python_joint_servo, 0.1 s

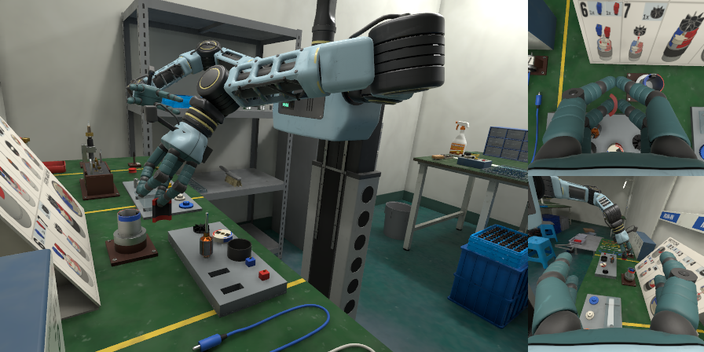R joints -40 117 11 94 24 78 137, 449 -239 288, 3 100 -7, 98 -1 20, 112, tips 19 -66 131, 19 66 131, -19 66 131, -19 -66 131. L joints 94 45 -103 112 -126 68 -13, 556 146 145, 58 0 -82, 0 -100 0, 0, tips 19 6 130, 19 -7 130, -19 -9 131, -19 9 131. Torso joints 684. Base. Camera 680 662 323, -55 -79 -26, -83 55 6
right.servo_j([-0.700, 2.041, 0.199, 1.635, 0.418, 1.365, 2.393])
right.gripper.move(0.112)
right.move_thumb(0.019, -0.066, 0.131)
right.move_index(0.019, 0.066, 0.131)
right.move_middle(-0.019, 0.066, 0.131)
right.move_ring(-0.019, -0.066, 0.131)
left.servo_j([1.649, 0.781, -1.805, 1.957, -2.197, 1.192, -0.222])
left.gripper.move(0.000)
left.move_thumb(0.019, 0.006, 0.130)
left.move_index(0.019, -0.007, 0.130)
left.move_middle(-0.019, -0.009, 0.131)
left.move_ring(-0.019, 0.009, 0.131)
torso.move(0.684)
base.move(0.000, 0.000, 0.000)

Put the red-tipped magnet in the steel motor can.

left.servo_j([1.621, 0.547, -1.772, 1.765, -2.185, 1.223, -0.180])
left.move_thumb(0.019, 0.005, 0.129)
left.move_index(0.019, -0.004, 0.129)
left.move_middle(-0.019, -0.004, 0.129)
left.move_ring(-0.019, 0.004, 0.129)
